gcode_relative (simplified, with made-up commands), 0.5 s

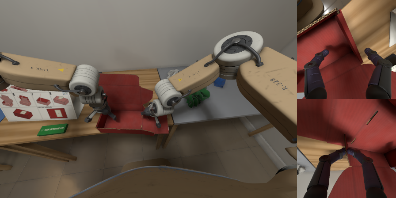R 412 -41 855, 45 21 -87, -24 96 11, 0, tips 0 -6 145, 0 7 146. L 417 196 878, 25 15 -96, 52 81 26, 96, tips 0 57 146, 0 -56 147. Base. Head -7 51. Camera 97 -9 1373, 63 -8 -78, -12 -99 0

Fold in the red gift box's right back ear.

T1 G91 G1 X0.1 Y0.8 Z0.0
T1 M100 (thumb) 0.0 1.3 -0.9
T1 M100 (index) 0.0 0.9 1.0
T2 G91 G1 X-2.3 Y-9.1 Z-45.0 A-8.4 B4.4 C20.5 S96.0
